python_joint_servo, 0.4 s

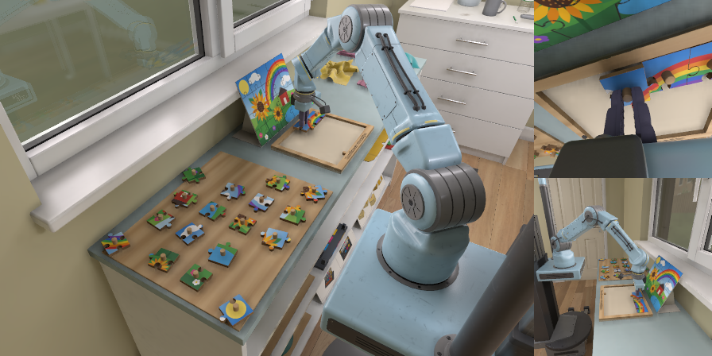R joints 43 57 5 76 -21 55 -45, 533 -407 846, 0 0 -100, -10 -99 0, 11. Torso joints 530. Base. Camera 72 604 1504, 40 -67 -63, -86 -51 0
arm.servo_j([0.757, 0.993, 0.087, 1.332, -0.358, 0.956, -0.791])
arm.gripper.move(0.011)
torso.move(0.530)
base.move(0.000, 0.000, 0.000)

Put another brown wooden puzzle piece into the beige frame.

arm.servo_j([0.757, 1.001, 0.086, 1.337, -0.355, 0.941, -0.785])
arm.gripper.move(0.007)
